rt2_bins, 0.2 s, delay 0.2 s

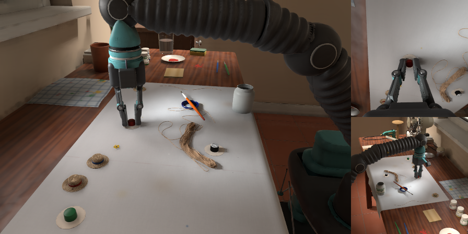R 170 -650 19, 0 1 -100, -31 95 1, 16. Camera 669 -488 302, -87 -11 -48, -13 99 1

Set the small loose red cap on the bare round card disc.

0 128 128 128 128 128 128 181
